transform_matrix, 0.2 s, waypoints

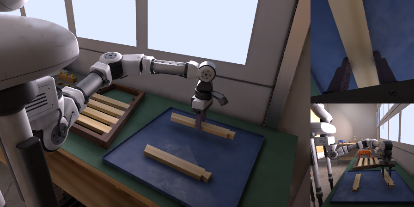R 721 -290 53, 0 0 -100, -100 1 0, 39. Base. Camera -41 -530 525, 77 46 -44, 52 -85 2
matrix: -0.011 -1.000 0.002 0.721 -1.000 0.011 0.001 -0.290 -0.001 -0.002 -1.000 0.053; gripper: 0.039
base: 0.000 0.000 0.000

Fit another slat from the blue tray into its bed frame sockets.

matrix: 0.172 -0.985 0.002 0.723 -0.985 -0.172 0.002 -0.262 -0.001 -0.002 -1.000 0.084; gripper: 0.027
